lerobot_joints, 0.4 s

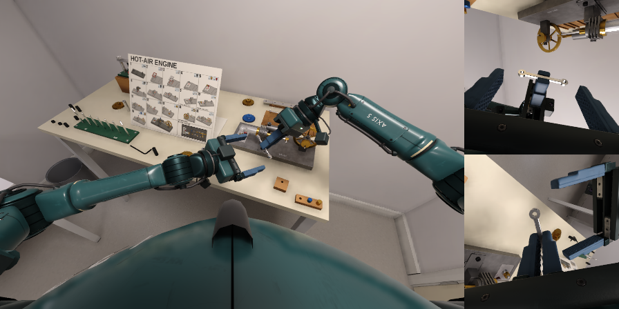R joints 56 42 -57 94 -79 77 10, 465 -99 177, -12 66 -74, -48 62 62, 5. L joints 44 38 -75 116 -163 20 -158, 437 -52 174, 48 -84 -26, 87 42 24, 100. Torso joints 457. Base. Head 0 50. Camera 108 1 561, 64 0 -77, 0 -100 0
{"right_j1.pos": 56.4, "right_j2.pos": 42.1, "right_j3.pos": -56.9, "right_j4.pos": 94.1, "right_j5.pos": -78.7, "right_j6.pos": 76.8, "right_j7.pos": 10.1, "right_grip.pos": 5, "left_j1.pos": 43.9, "left_j2.pos": 37.7, "left_j3.pos": -74.6, "left_j4.pos": 115.9, "left_j5.pos": -163.2, "left_j6.pos": 20.4, "left_j7.pos": -158.2, "left_grip.pos": 91, "t1.pos": 457.4, "forward.pos": 0.0, "left.pos": 0.0, "turn_left.pos": 0.0, "pan.pos": 0.1, "tilt.pos": 50.1}

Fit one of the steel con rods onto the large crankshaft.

{"right_j1.pos": 56.4, "right_j2.pos": 42.1, "right_j3.pos": -56.9, "right_j4.pos": 94.1, "right_j5.pos": -78.6, "right_j6.pos": 76.8, "right_j7.pos": 10.1, "right_grip.pos": 0, "left_j1.pos": 43.9, "left_j2.pos": 37.7, "left_j3.pos": -74.6, "left_j4.pos": 115.8, "left_j5.pos": -163.2, "left_j6.pos": 20.4, "left_j7.pos": -158.2, "left_grip.pos": 91, "t1.pos": 457.4, "forward.pos": 1.5, "left.pos": -43.1, "turn_left.pos": 0.1, "pan.pos": 0.1, "tilt.pos": 50.1}
